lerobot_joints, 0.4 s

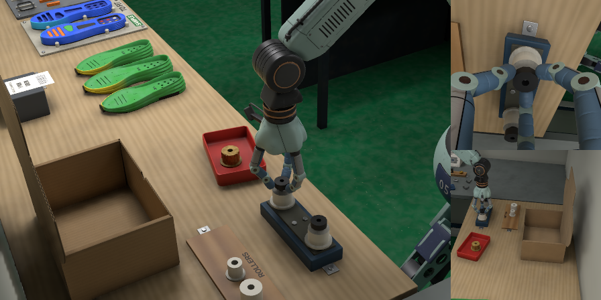R joints 6 19 102 1 51 -168, 461 -50 93, -1 0 -100, -95 32 1, 27, tips 0 -22 147, 19 10 147, -18 11 147. Torso joints 234. Camera 953 822 876, -33 -75 -57, -90 44 -7
{"j1.pos": 6.0, "j2.pos": 19.0, "j3.pos": 101.7, "j4.pos": 1.2, "j5.pos": 50.5, "j6.pos": -167.8, "grip.pos": 19, "thumb_x.pos": 0.0, "thumb_y.pos": -21.8, "thumb_z.pos": 146.7, "index_x.pos": 18.8, "index_y.pos": 10.4, "index_z.pos": 146.6, "middle_x.pos": -18.3, "middle_y.pos": 10.7, "middle_z.pos": 146.9, "t1.pos": 234.2}

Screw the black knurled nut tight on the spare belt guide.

{"j1.pos": 6.1, "j2.pos": 19.0, "j3.pos": 101.8, "j4.pos": 1.4, "j5.pos": 50.4, "j6.pos": -158.4, "grip.pos": 7, "thumb_x.pos": 0.0, "thumb_y.pos": -11.6, "thumb_z.pos": 142.6, "index_x.pos": 6.1, "index_y.pos": 3.8, "index_z.pos": 141.0, "middle_x.pos": -5.3, "middle_y.pos": 3.5, "middle_z.pos": 141.0, "t1.pos": 234.2}
